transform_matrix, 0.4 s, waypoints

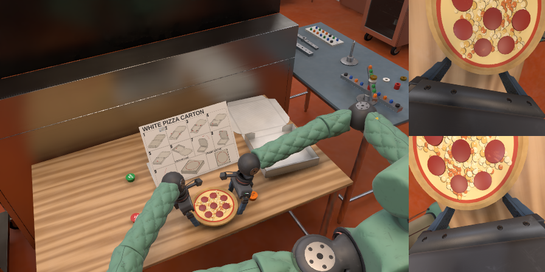R 556 330 856, -2 27 -96, 100 6 0, 110. L 546 516 855, 1 -28 -96, -100 -7 0, 110. Base. Camera -331 587 2023, 75 -12 -65, -22 -97 -6
right matrix: -0.056 0.998 -0.016 0.556 0.960 0.059 0.273 0.330 0.274 0.000 -0.962 0.856; gripper: 0.110
left matrix: 0.064 -0.998 0.013 0.546 -0.959 -0.065 -0.276 0.516 0.276 0.005 -0.961 0.855; gripper: 0.110
base: 0.000 0.000 0.000

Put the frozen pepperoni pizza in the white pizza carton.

right matrix: -0.056 0.998 -0.017 0.556 0.960 0.059 0.275 0.337 0.275 0.000 -0.961 0.855
left matrix: 0.064 -0.998 0.014 0.547 -0.959 -0.065 -0.275 0.508 0.276 0.004 -0.961 0.855
